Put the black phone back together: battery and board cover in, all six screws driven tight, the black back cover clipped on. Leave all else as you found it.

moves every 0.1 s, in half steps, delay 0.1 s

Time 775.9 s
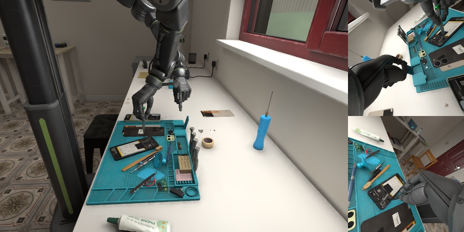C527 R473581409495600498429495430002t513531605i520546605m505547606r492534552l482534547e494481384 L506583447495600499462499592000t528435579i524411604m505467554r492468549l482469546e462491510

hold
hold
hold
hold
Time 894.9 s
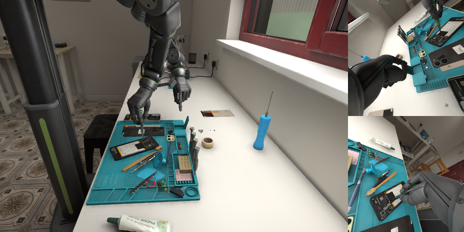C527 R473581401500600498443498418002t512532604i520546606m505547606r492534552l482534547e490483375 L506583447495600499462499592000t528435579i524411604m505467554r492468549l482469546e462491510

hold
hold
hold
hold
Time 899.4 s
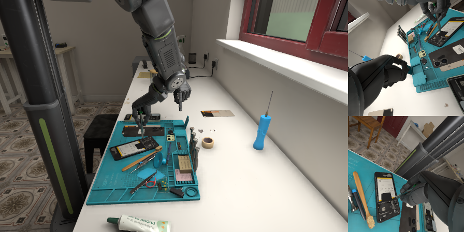C527 R473582401498600499405498532001t512532604i520546606m505546606r492534552l482534547e478482355 L505583447495600499462499592000t528435579i524411604m505467554r492468549l482469546e462491510

R498502500500574498500
R498500500500572498500
R498500500500572500500
R500500500500572500500
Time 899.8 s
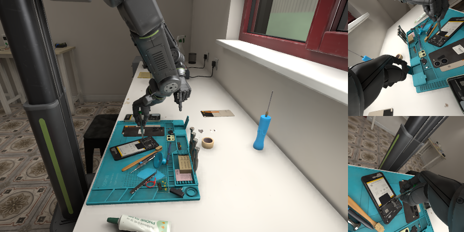C527 R473582401498600500425499567001t512532604i520546606m505546605r492534552l482534547e473480348 L505583447495600499462499592000t528435579i524411604m505467554r492468549l482469546e462491510

R498502500500570500500
R498502500500570500500
R498502500500568498500
R498500500500566498500
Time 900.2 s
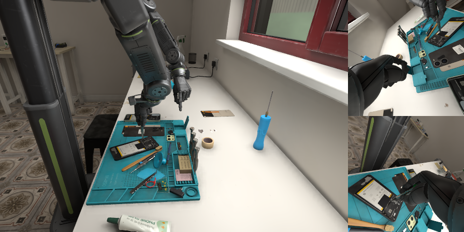C527 R473582401498600500456499590001t512532604i520546606m505546605r492534552l482534547e468478343 L505583447495600499462499592000t528435579i524411604m505467554r492468549l482469546e462491510

R500500502500564498500
R498500500500564500500
R498502502500562500500
R498500500500560500500
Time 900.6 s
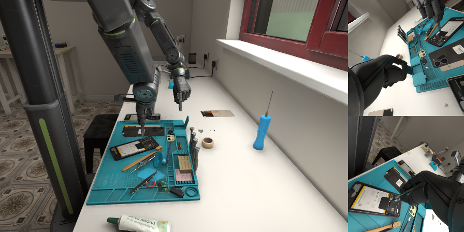C527 R473582401498600501489499599001t512532604i520546606m505546605r492534552l482534547e463477340 L505583447495600499462499592000t528435579i524411604m505467554r492468549l482469546e462491510

R498502502500558498500
R498500500500558498500
R498502500500558500500
R498500502500558500500
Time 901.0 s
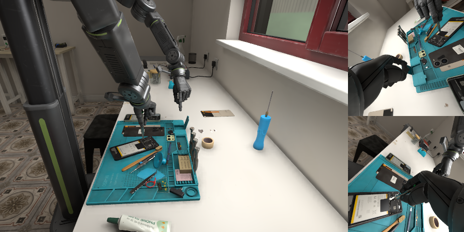C527 R473582401499600502521499598001t512532604i520546606m505546605r492534552l482534547e459477338 L505583447495600499462499592000t528435579i524411604m505467554r492468549l482469546e462491510

R498502502500560500500
R496502501500562500500
R498502500500564498500
R498500500500564498500
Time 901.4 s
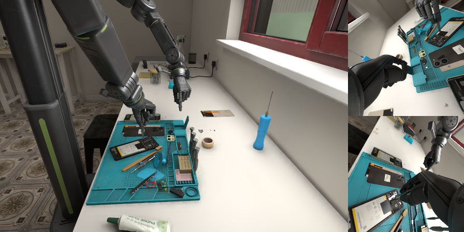C527 R473582401499600502552499586001t512532604i520546606m505546605r492534552l482534547e454479336 L505583447495600499462499592000t528435579i524411604m505467554r492468549l482469546e462491510

R498502500498562500500
R496502501500562500500
R498502502500560500500
R496502501500556500500
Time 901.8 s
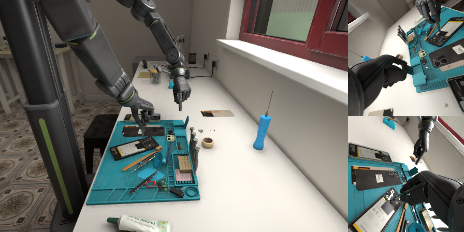C527 R473582401500600502577499564001t512532604i520546606m505546605r492534552l482534547e451482336 L505583447495600499462499592000t528435579i524411604m505467554r492468549l482469546e462491510

R498502500498546500500
R496502499498536500500
hold
hold
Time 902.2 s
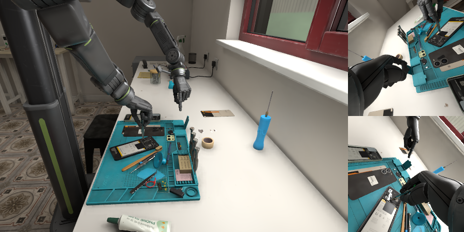C527 R473582401500600502589499545001t512532604i520546606m505546605r492534552l482534547e449484337 L505583447495600499462499592000t528435579i524411604m505467554r492468549l482469546e462491510

R498502502
R498502502500502500500
hold
hold
R498498502
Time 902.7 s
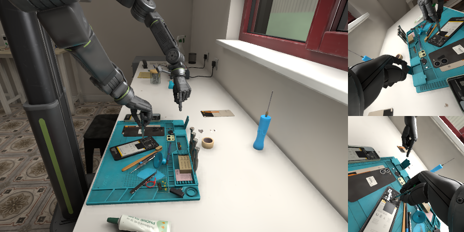C527 R473582401500600502590499544001t512532604i520546606m505546605r492534552l482534547e449485337 L505583447495600499462499592000t528435579i524411604m505467554r492468549l482469546e462491510

R498494502
R498490500
R498486500500498500500
R498488502500482498500
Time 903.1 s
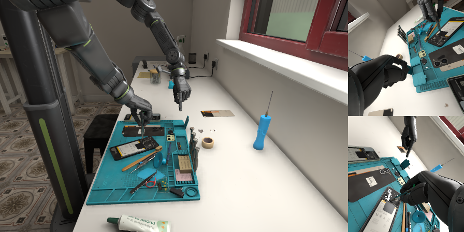C527 R473581401500600502590499544001t512532604i520546606m505546606r492534552l482534547e449484337 L505583446495600499462499592000t528435579i524411604m505467554r492468549l482469546e462491510

R498492502500464498500
R498496502500448500500
R498498500500438500500
R500498500500430500500
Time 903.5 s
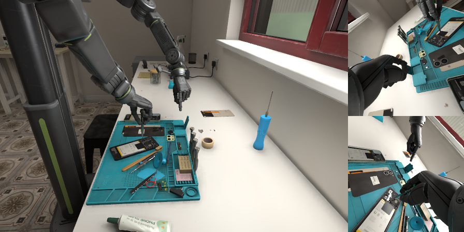C527 R473580401500600502577498564001t512532604i520546606m505546606r492534552l482534547e451481336 L505583447495600499462499592000t528435579i524411604m505467554r492468549l482469546e462491510

R498500500500422500500
R498498500500412500500
R498498500500404500500
R500498500502392500500
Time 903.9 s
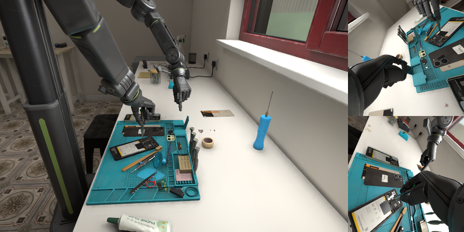C527 R473581401500600502540499592001t512532604i520546606m505546606r492534552l482534547e455477336 L505583447495600499462499592000t528435579i524411604m505467554r492468549l482469546e462491510

R500498502502382500500e578484535
R502498500500372502500
R501500496498366502500
R501500496496360501500
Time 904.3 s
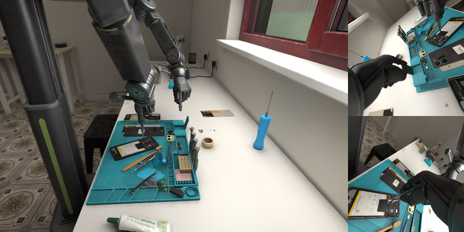C527 R473580401498600503474497596001t512532604i520546606m505546606r492534552l482534547e467475342 L506583447495600499462499592000t528435579i524411604m505467554r492468549l482469546e462491510

R501500496498358500500
R500498498498356500500
R502498500498358500500
R502498502498362500500
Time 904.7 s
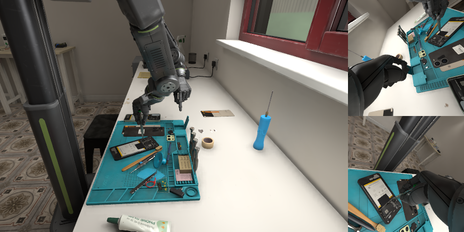C527 R473581401498600501413498549001t512532604i520546606m505546606r492534552l482534547e478478352 L506583447495600499462499592000t528435579i524411604m505467554r492468549l482469546e462491510

R501500504498368500500
R501500504498378500500
R499500506496386499500e548508582
R499498506498398500500
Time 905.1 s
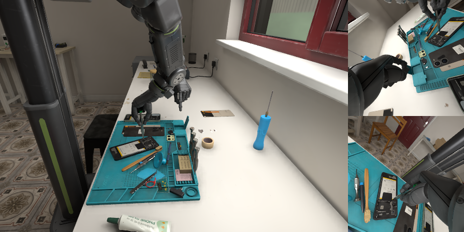C527 R473581401498600499402498482001t512532604i520546606m505546606r492534552l482534547e486480364 L506583447495600499462499592000t528435579i524411604m505467554r492468549l482469546e462491510

R497498506498406500500
R497498506498418500500
R497500504498426500500
R497500504498434500500
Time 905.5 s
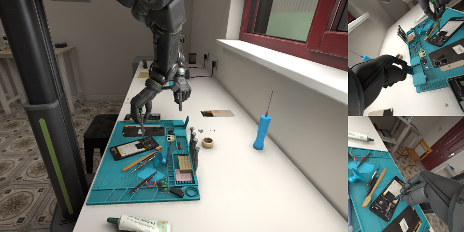C527 R473581401499600497422497438001t512532604i520546606m505546606r492534552l482534547e491481373 L506583447495600499462499592000t528435579i524411604m505467554r492468549l482469546e463491510

R495500503500440500500
R495498503500458500500
hold
hold
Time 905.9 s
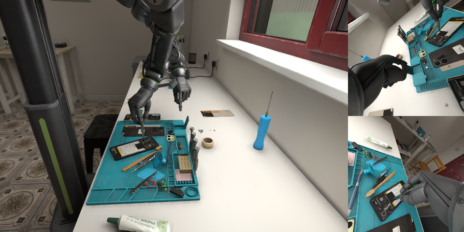C527 R473581401500600497441497419001t512532604i520546606m505546606r492534552l482534547e492481378 L506583447495600499462499592000t528435579i524411604m505467554r492468549l482469546e463491510

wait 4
R498500500
R496502497
hold
R496502497
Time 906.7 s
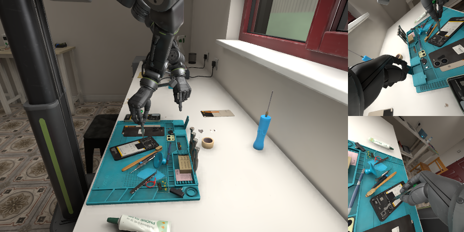C527 R473581401500600497442497419001t512532604i520546606m505546606r492534552l482534547e492481378 L506583447495600499462499592000t528435579i524411604m505467554r492468549l482469546e462491510

R498504500
R498506500
hold
hold
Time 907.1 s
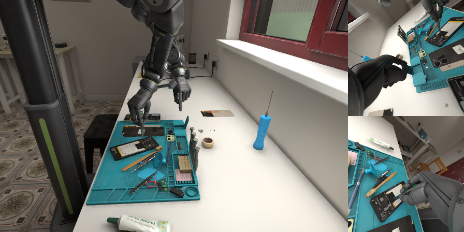C527 R473582401500600497442497419001t512532604i520546606m505546606r492534552l482534547e492482378 L506583447495600499462499592000t528435579i524411604m505467554r492468549l482469546e462491510

hold
hold
hold
hold
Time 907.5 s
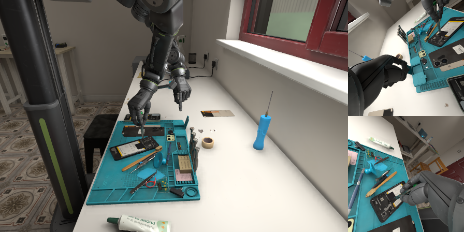C527 R473582401500600497442497419001t512532604i520546606m505546606r492534552l482534547e492482378 L506583447495600499462499592000t528435579i524411604m505467554r492468549l482469546e462491510

hold
R498496502
R498494502
hold
R496494501
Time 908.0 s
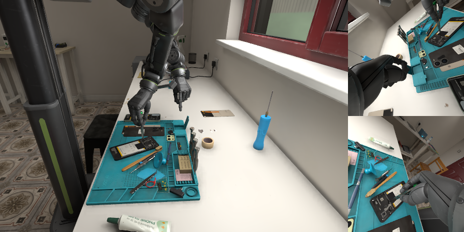C527 R473582401500600497442497419001t512532604i520546606m505546606r492534552l482534547e492482378 L506583447495600499462499592000t528435579i524411604m505467554r492468549l482469546e462491510

hold
hold
R498498502
hold
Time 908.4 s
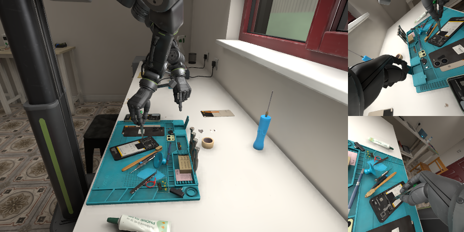C527 R473581401500600497442497419001t512532604i520546606m505546606r492534552l482534547e492481378 L506583447495600499462499592000t528435579i524411604m505467554r492468549l482469546e462491510

hold
hold
hold
Rt501504499m500497498
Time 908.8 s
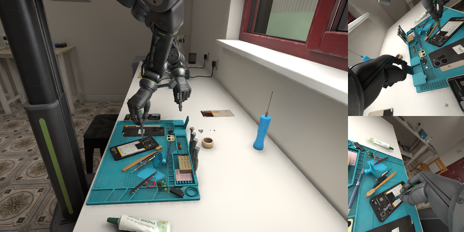C527 R473581401500600497442497419001t512532604i520546606m505546606r492534552l482534547e492481378 L506583447495600499462499592000t528435579i524411604m505467554r492468549l482469546e462491510

R500500502
R500502502
R500506502
hold
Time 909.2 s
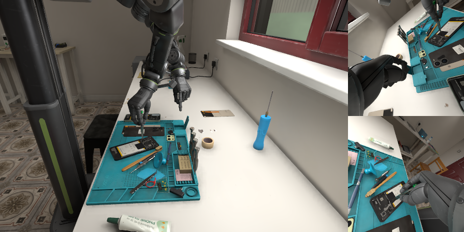C527 R473582401500600497442497419002t512532604i520546606m505546605r492534552l482534547e492482378 L506583447495600499462499592000t528435579i524411604m505467554r492468549l482469546e462491510

hold
hold
hold
hold
hold
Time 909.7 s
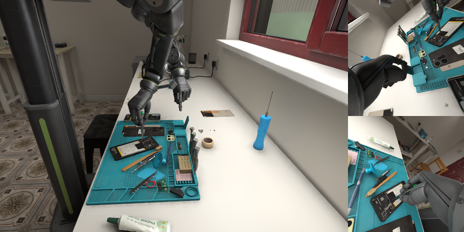C527 R473582401500600497442497419002t512532604i520546606m505546605r492534552l482534547e492482378 L506583447495600499462499592000t528435579i524411604m505467554r492468549l482469546e462491510

hold
R496496501
R498494502
hold
R500494500
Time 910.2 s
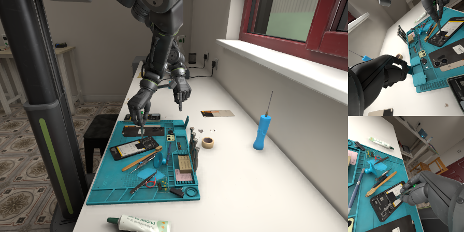C527 R473582401500600497442497419002t512532604i520546606m505546605r492534552l482534547e492482378 L506583447495600499462499592000t528435579i524411604m505467554r492468549l482469546e462491510

hold
hold
hold
hold
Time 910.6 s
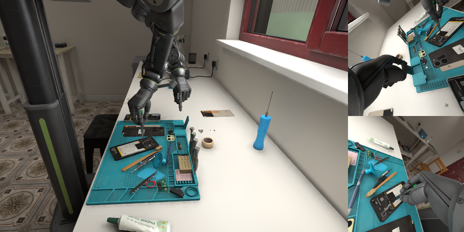C527 R473581401500600497442497419002t512532604i520546606m505546605r492534552l482534547e492481378 L506583447495600499462499592000t528435579i524411604m505467554r492468549l482469546e463491510

hold
Rt500504499m500498500
hold
hold
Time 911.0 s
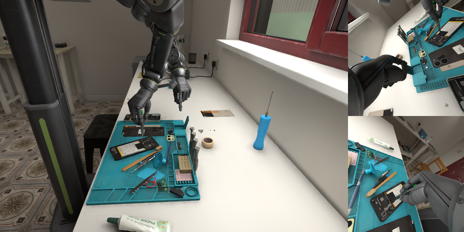C527 R473581401500600497442497419002t512532604i520546606m505546605r492534552l482534547e492481378 L506583447495600499462499592000t528435579i524411604m505467554r492468549l482469546e463491510

R500498502
R500500502
R500502502
R500504502
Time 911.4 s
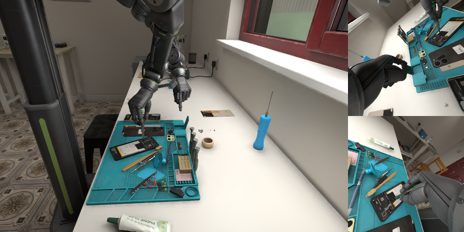C527 R473582401500600497442497419002t512532605i520546606m505546606r492534552l482534547e492481378 L506583447495600499462499592000t528435579i524411604m505467554r492468549l482469546e462491510

R498504502
R498502502
hold
hold
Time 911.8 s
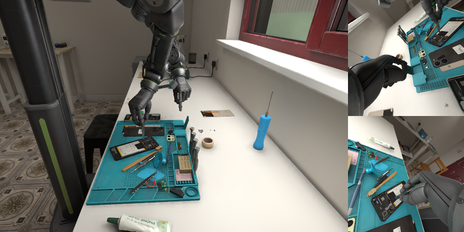C527 R474582401500600497442497419002t512532605i520546606m505546606r492534552l482534547e492482378 L506583447495600499462499592000t528435579i524411604m505467554r492468549l482469546e462491510

hold
hold
hold
hold
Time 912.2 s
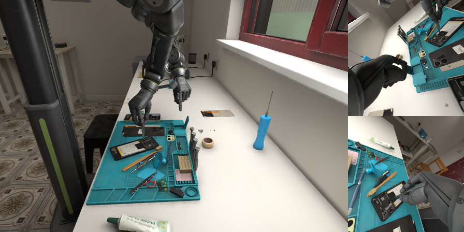C527 R474582401500600497442497419002t512532604i520546606m505546606r492534552l482534547e492482378 L506583447495600499462499592000t528435579i524411604m505467554r492468549l482469546e462491510

hold
hold
hold
hold
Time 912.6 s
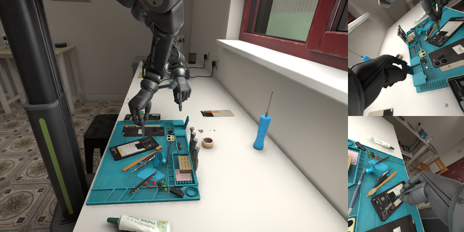C527 R473582401500600497442497419002t512532604i520546606m505546606r492534552l482534547e492482378 L505583447495600499462499592000t528435579i524411604m505467554r492468549l482469546e462491510

R498496502
R498494502
R496494501
R494494501
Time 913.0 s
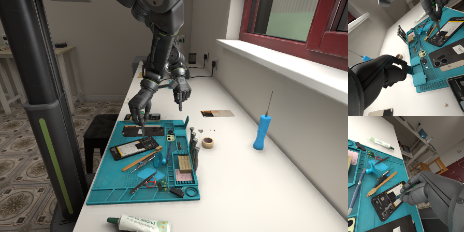C527 R473582401500600497442497419002t512532605i520546606m505546606r492534552l482534547e492482378 L506583447495600499462499592000t528435579i524411604m505467554r492468549l482469546e462491510

hold
hold
R498498502
hold
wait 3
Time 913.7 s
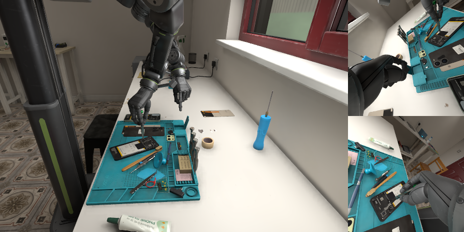C527 R473581401500600497442497419002t512532605i520546606m505546606r492534552l482534547e492481378 L506583447495600499462499592000t528435579i524411604m505467554r492468549l482469546e462491510

R498502502
R498504502
hold
hold
hold
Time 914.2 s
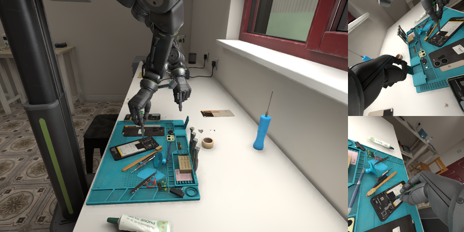C527 R473582401500600497442497419002t512532605i520546606m505546606r492534552l482534547e492482378 L506583447495600499462499592000t528435579i524411604m505467554r492468549l482469546e463491510

hold
hold
Rt499505499i500498499
hold
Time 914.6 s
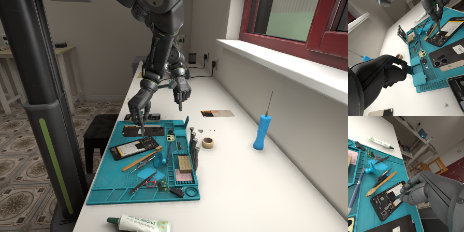C527 R473582401500600497442497419002t512532605i520546606m505546606r492534552l482534547e492482378 L506583447495600499462499592000t528435579i524411604m505467554r492468549l482469546e463491510

hold
Rt502504499i499498499
hold
hold
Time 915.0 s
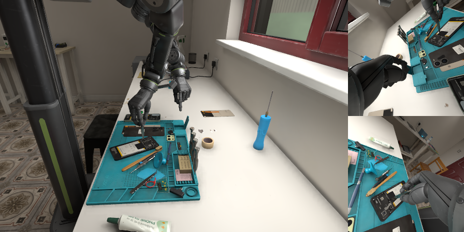C527 R473582401500600497442497419002t512532605i521547606m505546606r492534552l482534547e492482378 L506583447495600499462499592000t528435579i524411604m505467554r492468549l482469546e462491510

hold
hold
Rt499504499
hold
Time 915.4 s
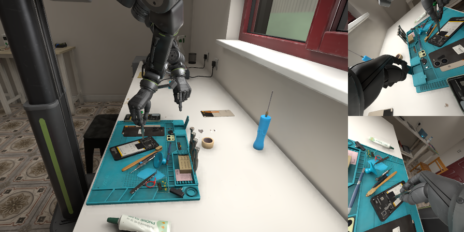C527 R473582401500600497442497419002t513532605i520547606m505546606r492534552l482534547e492482378 L506583447495600499462499592000t528435579i524411604m505467554r492468549l482469546e462491510

hold
hold
hold
hold
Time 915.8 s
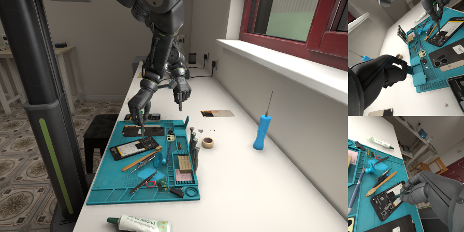C527 R473582401500600497442497419002t512532605i520547606m505546606r492534552l482534547e492482378 L506583447495600499462499592000t528435579i524411604m505467554r492468549l482469546e462491510

hold
hold
hold
hold
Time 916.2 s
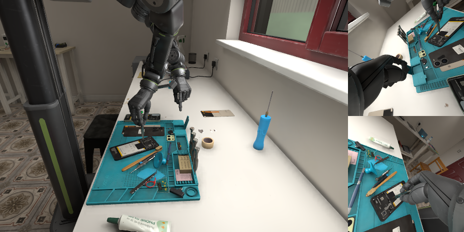C527 R473582401500600497442497419002t512532605i520547606m505546606r492534552l482534547e492482378 L506583447495600499462499592000t528435579i524411604m505467554r492468549l482469546e462491510

hold
hold
R498494502
R495494505
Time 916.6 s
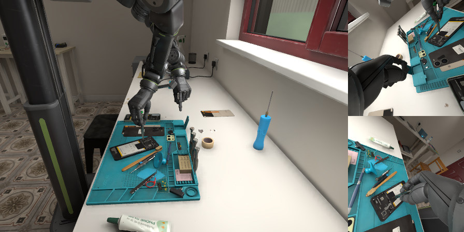C527 R473582401500600497442497419002t512532605i520547606m505546606r492534552l482534547e492482378 L506583447495600499462499592000t528435579i524411604m505467554r492468549l482469546e462491510

R495494507
R495496507
hold
R497498504
